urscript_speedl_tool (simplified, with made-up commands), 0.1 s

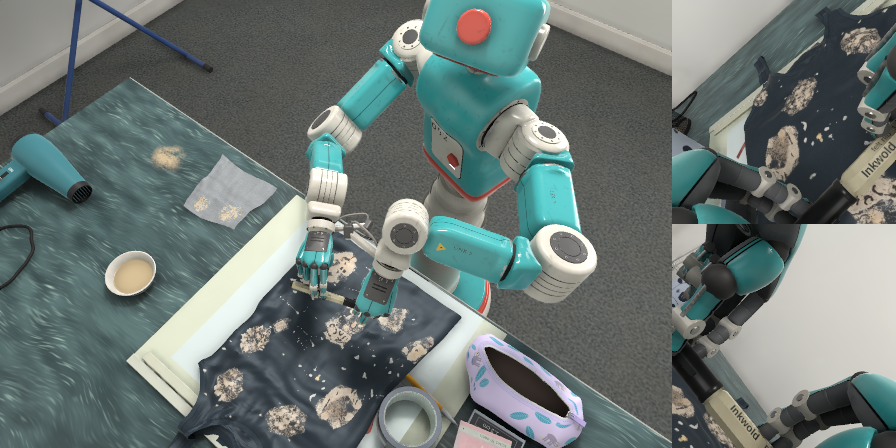R -25 710 327, -3 77 -63, -17 -63 -76, 6, tips 10 21 82, 15 37 83, 4 36 83, -6 27 38, -14 27 34. L 37 709 301, -12 99 12, 35 -7 94, 8, tips 9 -20 82, 15 -38 83, 3 -38 83, -7 -27 38, -14 -27 34. Camera 804, 0 84 54, 100 0 0

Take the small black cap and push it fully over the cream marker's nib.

right: speedl(in_tool([0.011, 0.002, 0.002, 0.00, 0.00, 0.00]), a=5)
right: rq_move(255)
right: set_thumb([0.000, 0.000, 0.000])
right: set_index([0.000, 0.000, 0.000])
right: set_middle([0.000, 0.000, 0.000])
right: set_ring([0.000, 0.007, -0.011])
right: set_little([0.000, 0.000, 0.000])
left: speedl(in_tool([0.014, -0.003, 0.002, 0.00, 0.00, 0.00]), a=5)
left: rq_move(255)
left: set_thumb([0.006, -0.006, -0.012])
left: set_index([0.000, 0.000, 0.000])
left: set_middle([0.000, 0.000, 0.000])
left: set_ring([0.001, -0.016, -0.015])
left: set_little([0.000, 0.000, 0.000])
